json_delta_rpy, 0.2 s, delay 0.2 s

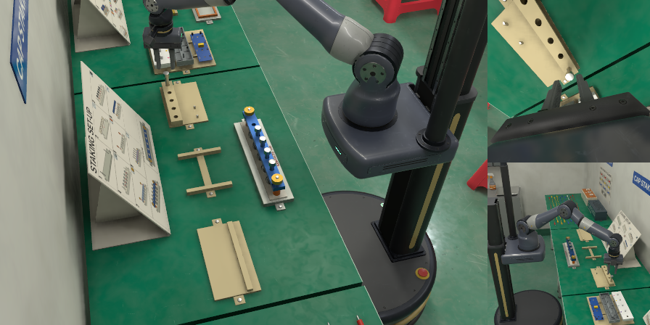R 571 -377 903, 1 0 -100, 96 -27 1, 32. Base. Camera 698 1082 1925, -18 -68 -71, -97 25 0

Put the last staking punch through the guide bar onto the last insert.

{"arm": {"position": {"x": 0.8, "y": 0.4, "z": -13.9}}}
